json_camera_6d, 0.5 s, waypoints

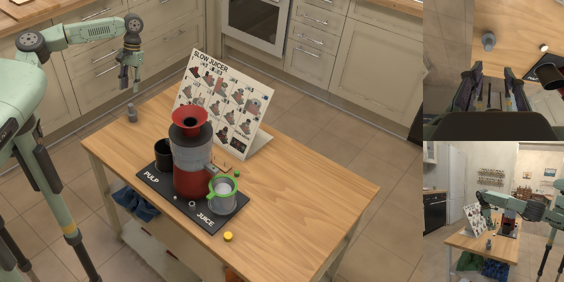R -327 -219 1543, -15 89 43, 89 31 -34, 44. Base. Camera 1100, -1 -72 -70
{"arm": {"position": [-0.327, -0.219, 1.543], "rotation": [0.433, -0.335, 0.837, 0.889, 0.311, -0.335], "gripper": 0.044}, "base": [0.000, 0.000, 0.000]}

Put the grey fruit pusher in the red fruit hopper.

{"arm": {"position": [-0.326, -0.219, 1.543], "rotation": [0.431, -0.339, 0.836, 0.889, 0.316, -0.331], "gripper": 0.044}, "base": [0.007, 0.014, 0.000]}
